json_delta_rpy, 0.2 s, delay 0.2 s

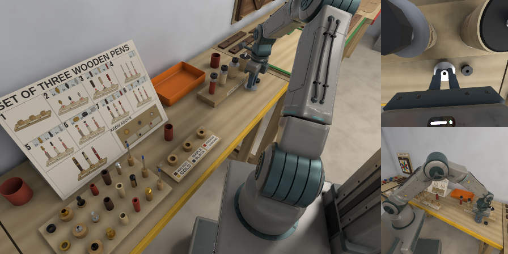R 125 -572 882, 0 0 -100, -44 -90 1, 17. Base. Camera 217 312 1495, 12 -67 -73, -97 -23 5

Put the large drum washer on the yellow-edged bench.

{"arm": {"position": {"x": 0.4, "y": 0.9, "z": 0.0}, "rotation": {"roll": 0.1, "pitch": 0.0, "yaw": 0.0}, "grip": 0.27}}
